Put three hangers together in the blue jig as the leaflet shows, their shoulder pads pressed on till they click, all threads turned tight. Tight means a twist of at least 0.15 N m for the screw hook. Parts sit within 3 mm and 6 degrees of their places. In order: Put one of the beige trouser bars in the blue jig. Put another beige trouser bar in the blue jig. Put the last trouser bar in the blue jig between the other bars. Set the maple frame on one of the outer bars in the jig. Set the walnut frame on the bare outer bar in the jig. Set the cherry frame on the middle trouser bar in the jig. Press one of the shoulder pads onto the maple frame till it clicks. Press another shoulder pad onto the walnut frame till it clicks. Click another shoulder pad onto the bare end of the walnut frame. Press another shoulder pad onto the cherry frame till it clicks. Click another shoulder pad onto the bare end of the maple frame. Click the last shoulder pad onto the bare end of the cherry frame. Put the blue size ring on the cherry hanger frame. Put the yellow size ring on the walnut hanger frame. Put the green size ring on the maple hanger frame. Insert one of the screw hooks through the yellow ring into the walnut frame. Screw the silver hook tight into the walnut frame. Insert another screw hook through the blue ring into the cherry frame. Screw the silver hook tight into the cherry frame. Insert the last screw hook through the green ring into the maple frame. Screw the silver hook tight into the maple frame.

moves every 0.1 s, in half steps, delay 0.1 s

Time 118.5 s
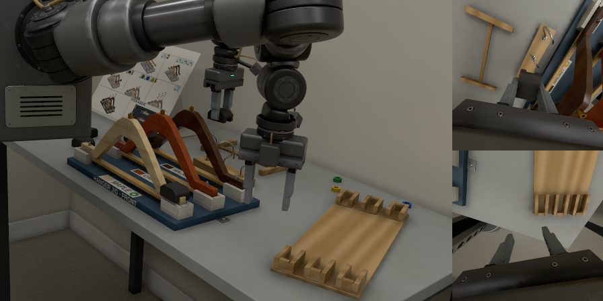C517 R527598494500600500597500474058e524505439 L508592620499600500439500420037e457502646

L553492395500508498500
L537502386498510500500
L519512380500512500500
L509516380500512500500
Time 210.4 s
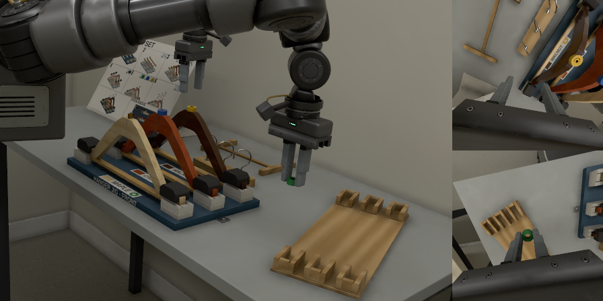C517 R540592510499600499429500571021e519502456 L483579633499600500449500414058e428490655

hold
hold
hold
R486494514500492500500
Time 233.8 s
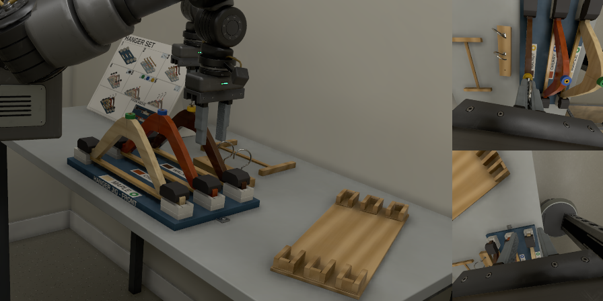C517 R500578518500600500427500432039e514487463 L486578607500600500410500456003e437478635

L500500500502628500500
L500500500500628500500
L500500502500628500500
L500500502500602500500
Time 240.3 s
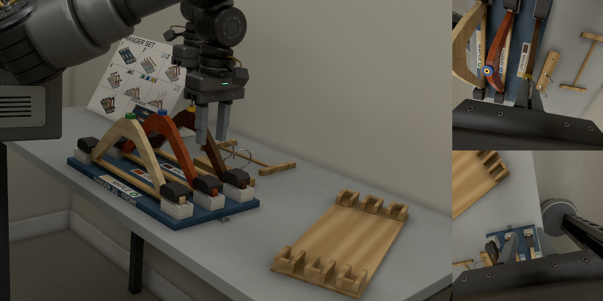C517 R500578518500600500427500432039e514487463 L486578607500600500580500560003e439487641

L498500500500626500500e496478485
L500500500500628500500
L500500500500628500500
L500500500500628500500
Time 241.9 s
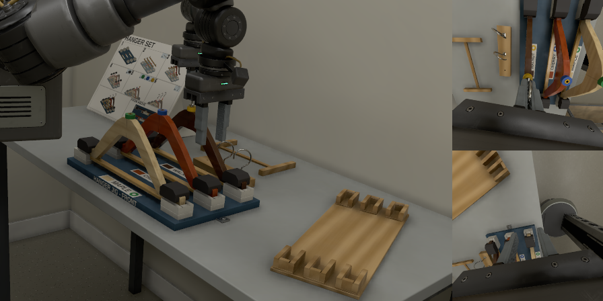C517 R500578518500600500427500432039e514487463 L486578607500600500410500457003e437479634

L500500500500626500500e500500500
L500500500500628500500
L500500500500628500500
L500500500500602500500
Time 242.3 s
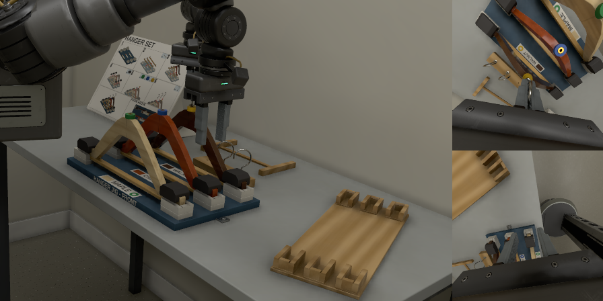C517 R500578519500600500427500432039e514487463 L486578607500600499412500547003e437478634

L500500500502558500500
hold
hold
hold
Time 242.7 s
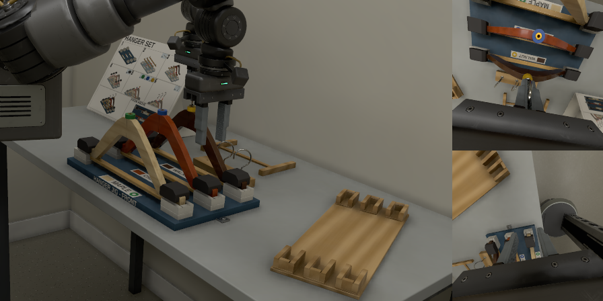C517 R500578518500600500427500432039e514487463 L486578606500600500434500575003e437477633

L500500500500500500540
L498500500500500500540
L498500500500500500540
L500500500502500500540
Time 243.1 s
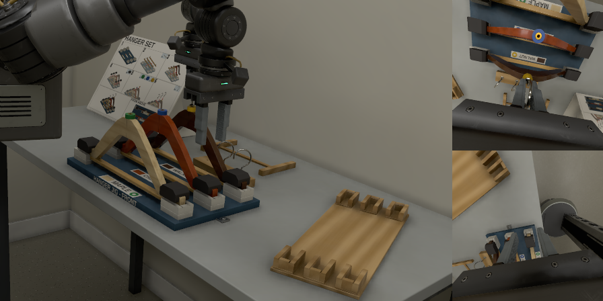C517 R500578518500600500427500432039e514487463 L486578606500600499434500575017e437477633

L500498502500500500535
hold
hold
L500500500
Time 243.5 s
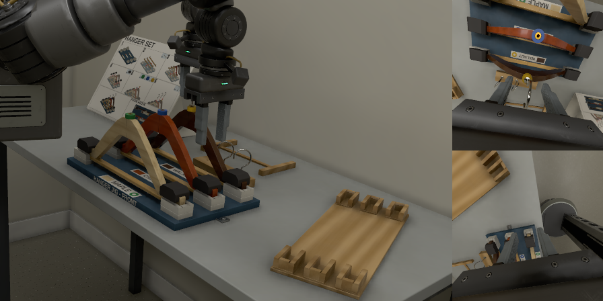C517 R500578518500600500427500432039e514487463 L486578607500600499434500575060e437477633

L500500500500474500500
L500500498502430500500
L500500500502392498500
L500500500500376498500
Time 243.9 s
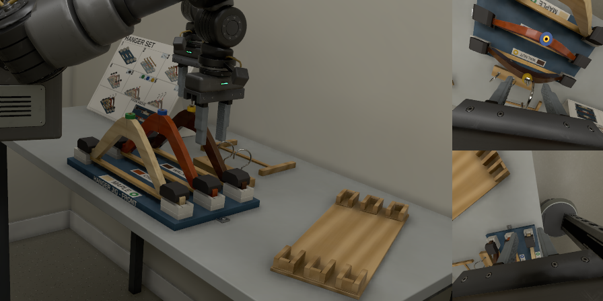C517 R500578518500600500427500432039e514487463 L486578606500600500411500545060e438479634

L500500502500374498500
L498500500500372500500e504518513
L500500500500372500500
L500500498500372500500
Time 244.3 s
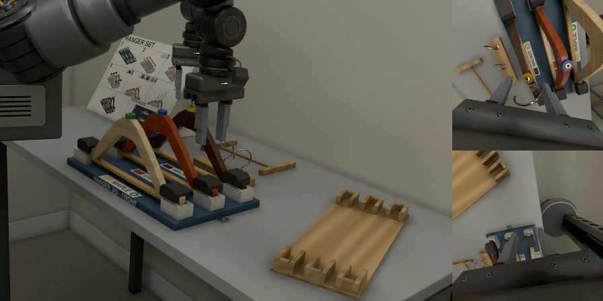C517 R500578519500600500427500432039e514487463 L486578607500600500403500475060e438482637

L500500500500374500500
L500500500500374500500e504518513
L500500502500374500500
L500500500500372500500
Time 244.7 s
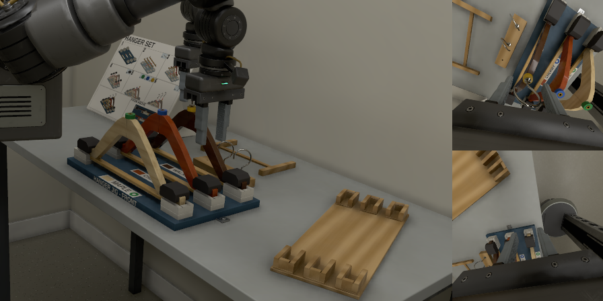C517 R500578519500600500427500432039e514487463 L486578607500600500453500412060e439486640

L498500500500372500500
L500500498500374498500e503516509
L500500500500374500500
L500500500502372500500e501498496
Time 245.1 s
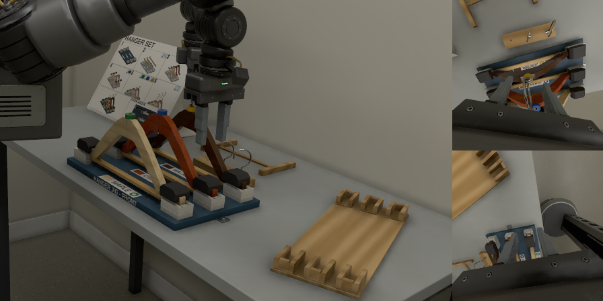C517 R500578518500600500427500432039e514487463 L486578607500600500544500410060e439490642

L498500500500374500500
L498500500500374500500e500500498
L498500500500372500500e498494498
L500500500500374500500
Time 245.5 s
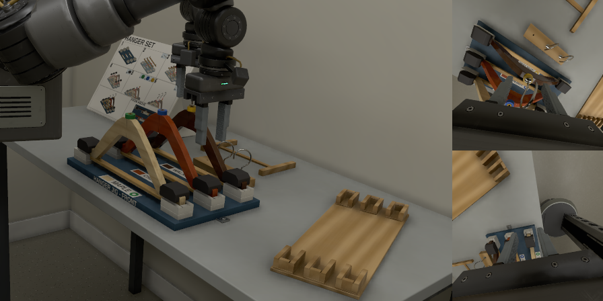C517 R500578518500600500427500432039e514487463 L486578607500600500593500462060e439490643

L500500500500374500500e502504500
L500500500500374500500e500498498
L500500500500372500500
L500498500500374500500e502504502
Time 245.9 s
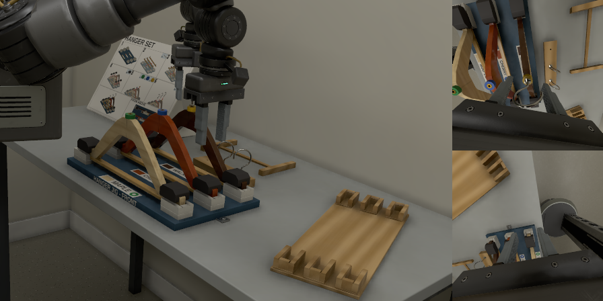C517 R500578519500600500427500432039e514487463 L486578607500600500590500543060e439490642

L498500500500372500500e500498498
L500500500500372500500
L500500500500372500500e502504502
L500500500500374500500
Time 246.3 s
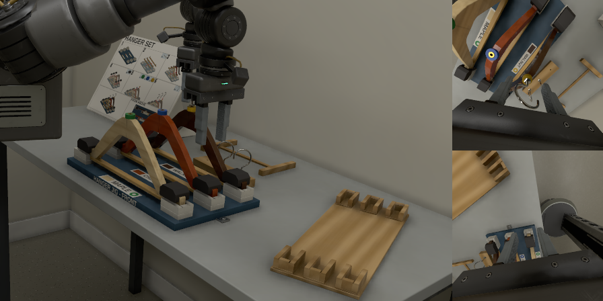C517 R500578518500600500427500432039e514487463 L486578607500600500519500598060e440490643

L500500500500398500500
L500500500500442500500
hold
hold
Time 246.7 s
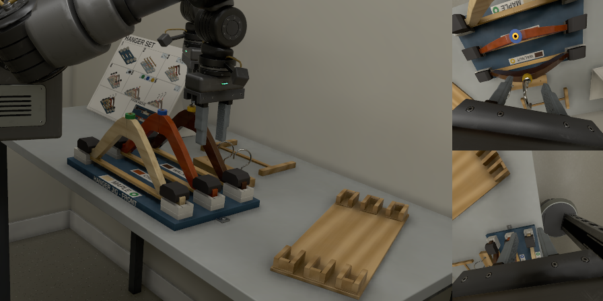C517 R500578519500600500427500432039e514487463 L486578607500600500473500596060e440492644

L498500500
L498500500500500500460
L500500500500500500460
L500500500500500500460
L500500500500500500460
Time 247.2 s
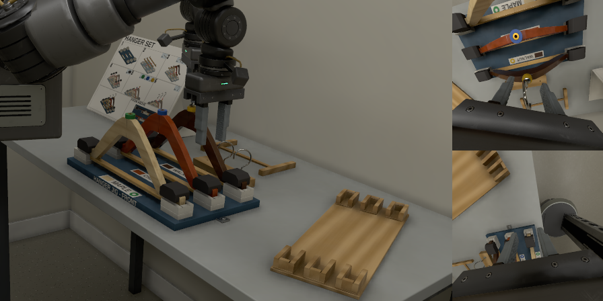C517 R500578518500600500427500432039e514487463 L486578607500600500473500596047e440492644

L500500500500500500467
hold
hold
hold
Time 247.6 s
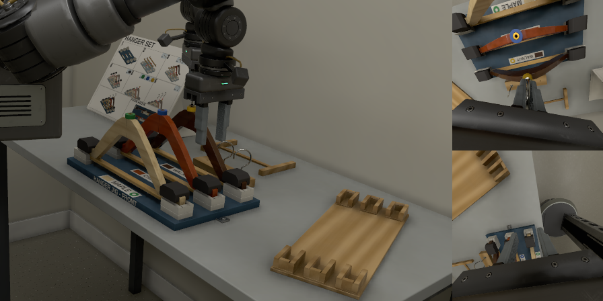C517 R500578518500600500427500432039e514487463 L486578607500600500473500596004e440492644

L498500500500508500500
L498500500500546500500
L500500500500590500500e495482491
L500500500500620500500
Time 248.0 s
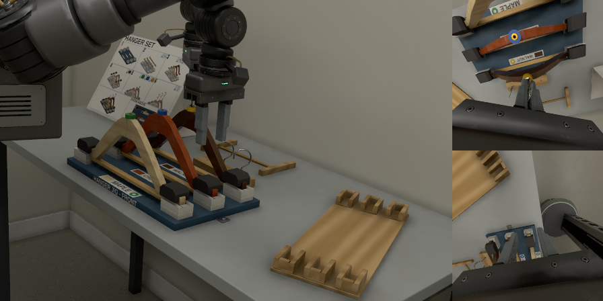C517 R500578518500600500427500432039e514487463 L486578607500600500482500598003e440492644

L500500500500626500500
L500500500500628500500e496480489
L500500500500628500500
L500500500500628500500
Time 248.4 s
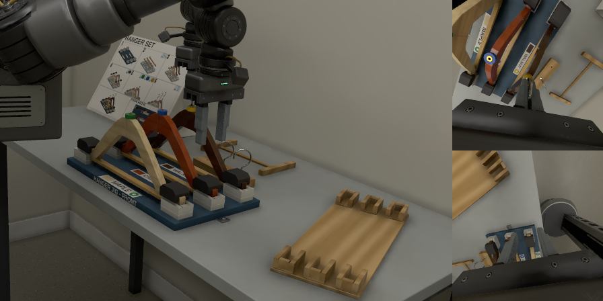C517 R500578518500600500427500432039e514487463 L486578607500600500558500582003e439489642

L498500500500628500500e496478487
L500500500500628500500
L500500500500626500500
L500500500500628500500e497480483
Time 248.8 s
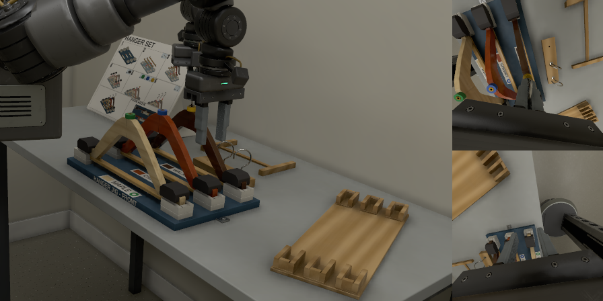C517 R500578518500600500427500432039e514487463 L486578607500600500599500512003e438484639

L500500500500626500500
L500500500500628500500
L500500500500626500500e497478481
L500500500500628500500e500486488
